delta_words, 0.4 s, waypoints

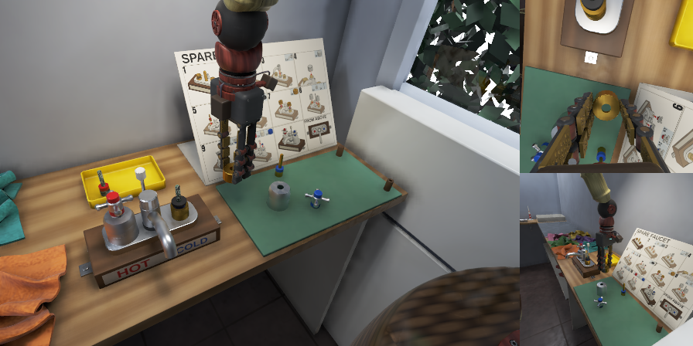R -22 394 514, -1 100 0, -72 0 70, 39. Camera 1350, 5 62 78, 100 -9 0

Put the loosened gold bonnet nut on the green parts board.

R right 17 down 51 away 19 tipaway 1 cw 13 close 9
